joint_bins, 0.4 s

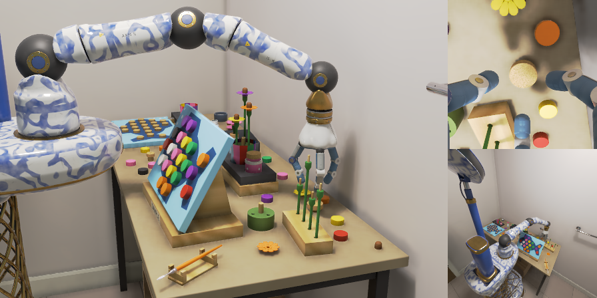R joints 7 74 -31 47 33 66 17, 660 -198 77, 0 1 -100, 67 -75 -1, 53, tips 0 -35 147, 30 17 146, -30 17 147. Torso joints 572. Base. Camera 98 -1267 535, 28 91 -30, 95 -30 -1

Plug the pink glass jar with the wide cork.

132 144 132 119 129 119 128 96 128 128 128 128 128 128 128 128 128 128 128 128 128
